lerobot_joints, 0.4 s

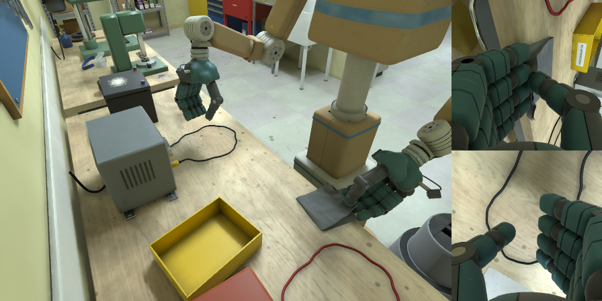R joints 19 10 101 22 -106 72, 516 -205 1041, 17 20 -96, 51 -86 -9, 30, tips 0 -29 180, 43 26 183, 14 26 183, -14 26 183, -43 26 183. L joints -43 9 112 58 -23 125, 302 292 927, 81 -15 -56, 55 -10 83, 0, tips 0 15 182, 43 -6 185, 14 -6 185, -14 -6 185, -43 -6 185. Torso joints 747. Camera 823 552 1514, -36 -69 -63, -87 50 -6
{"right_j1.pos": 18.6, "right_j2.pos": 9.8, "right_j3.pos": 101.0, "right_j4.pos": 22.1, "right_j5.pos": -106.5, "right_j6.pos": 72.0, "right_grip.pos": 19, "right_thumb_x.pos": 0.0, "right_thumb_y.pos": -29.3, "right_thumb_z.pos": 180.4, "right_index_x.pos": 42.7, "right_index_y.pos": 26.4, "right_index_z.pos": 183.1, "right_middle_x.pos": 14.2, "right_middle_y.pos": 26.4, "right_middle_z.pos": 183.1, "right_ring_x.pos": -14.2, "right_ring_y.pos": 26.4, "right_ring_z.pos": 183.1, "right_little_x.pos": -42.7, "right_little_y.pos": 26.4, "right_little_z.pos": 183.1, "left_j1.pos": -42.7, "left_j2.pos": 9.0, "left_j3.pos": 111.5, "left_j4.pos": 57.9, "left_j5.pos": -22.9, "left_j6.pos": 124.7, "left_grip.pos": 0, "left_thumb_x.pos": 0.0, "left_thumb_y.pos": 15.5, "left_thumb_z.pos": 181.6, "left_index_x.pos": 42.7, "left_index_y.pos": -6.3, "left_index_z.pos": 184.6, "left_middle_x.pos": 14.2, "left_middle_y.pos": -6.3, "left_middle_z.pos": 184.6, "left_ring_x.pos": -14.2, "left_ring_y.pos": -6.3, "left_ring_z.pos": 184.6, "left_little_x.pos": -42.7, "left_little_y.pos": -6.3, "left_little_z.pos": 184.6, "t1.pos": 746.8}

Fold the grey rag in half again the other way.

{"right_j1.pos": 18.6, "right_j2.pos": 9.8, "right_j3.pos": 101.0, "right_j4.pos": 22.1, "right_j5.pos": -106.4, "right_j6.pos": 72.0, "right_grip.pos": 19, "right_thumb_x.pos": 0.0, "right_thumb_y.pos": -30.0, "right_thumb_z.pos": 180.5, "right_index_x.pos": 42.7, "right_index_y.pos": 26.5, "right_index_z.pos": 183.1, "right_middle_x.pos": 14.2, "right_middle_y.pos": 26.5, "right_middle_z.pos": 183.1, "right_ring_x.pos": -14.2, "right_ring_y.pos": 26.5, "right_ring_z.pos": 183.1, "right_little_x.pos": -42.7, "right_little_y.pos": 26.5, "right_little_z.pos": 183.1, "left_j1.pos": -42.2, "left_j2.pos": 10.0, "left_j3.pos": 117.0, "left_j4.pos": 45.2, "left_j5.pos": -28.2, "left_j6.pos": 138.9, "left_grip.pos": 0, "left_thumb_x.pos": 0.0, "left_thumb_y.pos": 5.5, "left_thumb_z.pos": 177.6, "left_index_x.pos": 42.7, "left_index_y.pos": -1.3, "left_index_z.pos": 182.6, "left_middle_x.pos": 14.2, "left_middle_y.pos": -1.3, "left_middle_z.pos": 182.6, "left_ring_x.pos": -14.2, "left_ring_y.pos": -1.3, "left_ring_z.pos": 182.6, "left_little_x.pos": -42.7, "left_little_y.pos": -1.3, "left_little_z.pos": 182.6, "t1.pos": 746.8}
